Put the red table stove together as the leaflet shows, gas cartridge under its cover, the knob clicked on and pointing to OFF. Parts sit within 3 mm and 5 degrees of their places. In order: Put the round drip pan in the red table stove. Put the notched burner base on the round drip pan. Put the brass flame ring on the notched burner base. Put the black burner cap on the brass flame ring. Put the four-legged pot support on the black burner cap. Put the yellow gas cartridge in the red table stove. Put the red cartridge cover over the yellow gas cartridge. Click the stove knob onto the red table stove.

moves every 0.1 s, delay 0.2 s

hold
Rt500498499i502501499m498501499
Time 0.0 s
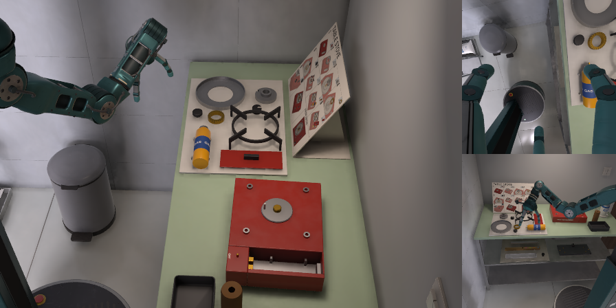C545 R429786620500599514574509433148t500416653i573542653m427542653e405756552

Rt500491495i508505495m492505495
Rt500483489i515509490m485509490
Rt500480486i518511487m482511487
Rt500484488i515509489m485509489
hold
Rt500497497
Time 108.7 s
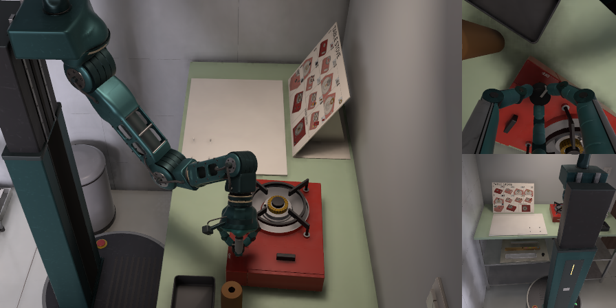C545 R500816477499600500503500600026t500480652i520511652m481511651e454791525

R500508501i462480471m537481473
Ri462480470m536481473
Ri462480471m536481473
Ri462480471m536481473
R500501500i462480471m536481474
R500505500i462480471m536481474
R500509500i462480470m537481473
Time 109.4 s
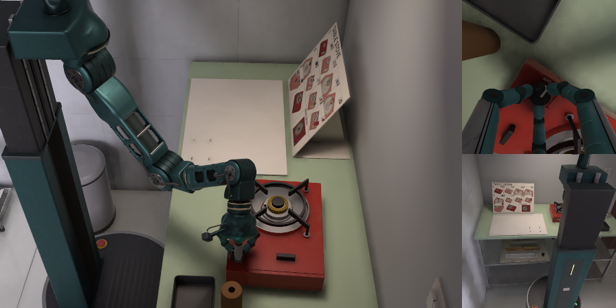C545 R500821477500600500503500600026t500480652i520511652m481511651e452794526

R501512500t500528484i462480471m537481473
R501514500i462480471m537481473
R501514500i462480471m536482474
R501513500t500529483i464479473
hold
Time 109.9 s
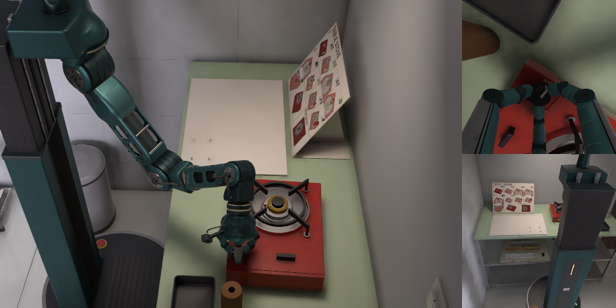C545 R500823477500600499503501600026t500481651i520511652m481511651e451794526

hold
R501505500
R501498500
R501497500
hold
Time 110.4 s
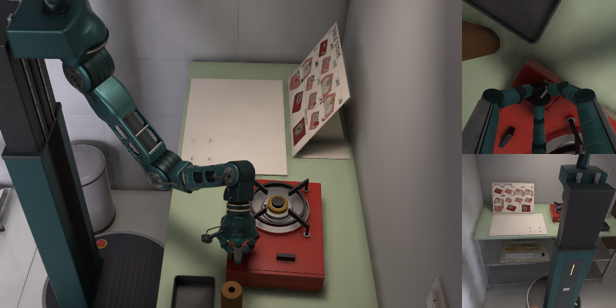C545 R500822477500600500503500600026t500480651i520511652m481511651e451794526

hold
hold
hold
R501499500t500516492i479488489m520489489
R501500500t500499500i499500500m501500500
Ri501500500m499500500
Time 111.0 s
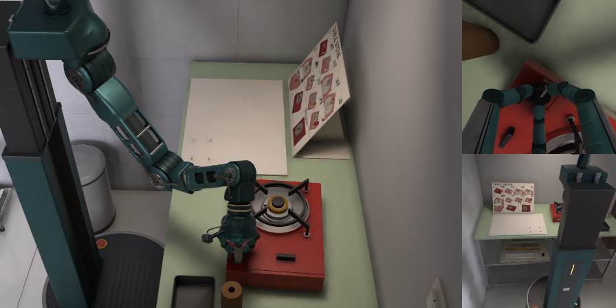C545 R500822477499600500503500600026t500480652i520511652m481511651e452794526

R501499500t500499500m499501500
R500494500t500499499i501500499m499501499
R500487500t500498499i501501499m498501499
R500482500t500492500i505503499m494503500
R500483500t500492501i505503500m495503501
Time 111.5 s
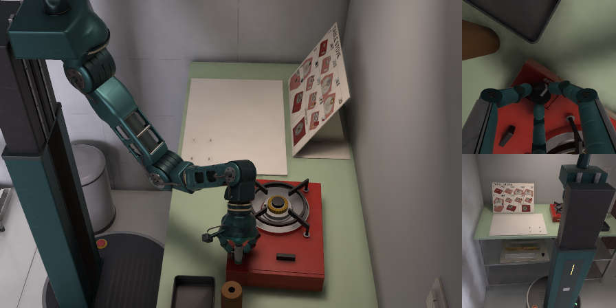C545 R500821477500600500503500600032t500478652i523513653m479512652e452794526

R500490500i503502501
R500497500
hold
hold
R497483503499500498500t500494500i505503500m494503500
